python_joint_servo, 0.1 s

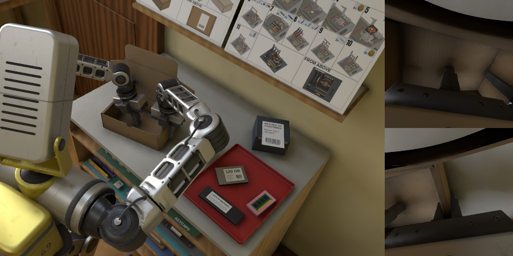R joints 107 13 -117 78 -68 73 -127, 500 -54 22, 0 0 -100, 7 -100 1, 9. L joints 106 27 -116 88 114 -59 56, 492 74 15, 3 -26 -97, 7 -96 26, 0. Torso joints 296. Base. Camera -213 -483 929, 63 29 -72, 49 -87 7
right.servo_j([1.869, 0.235, -2.035, 1.353, -1.189, 1.275, -2.225])
right.gripper.move(0.009)
left.servo_j([1.855, 0.478, -2.030, 1.543, 1.988, -1.037, 0.981])
left.gripper.move(0.000)
torso.move(0.296)
base.move(0.000, 0.000, 0.000)

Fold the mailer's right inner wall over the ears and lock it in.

right.servo_j([1.835, 0.218, -2.040, 1.325, -1.203, 1.259, -2.237])
right.gripper.move(0.007)
left.servo_j([1.827, 0.467, -2.044, 1.525, 1.980, -1.025, 0.972])
torso.move(0.295)
